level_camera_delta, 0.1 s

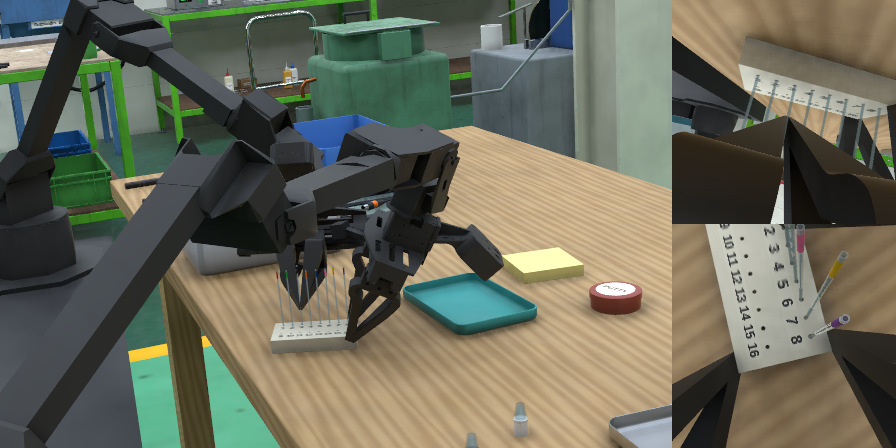R -11 403 1058, -42 90 10, 6 -8 100, 49. L -70 378 1083, -4 52 -85, 100 1 -4, 0. Camera 424, -2 27 96, 100 8 0

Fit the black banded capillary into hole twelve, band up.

R500500500500500500490 L500493500500500500499
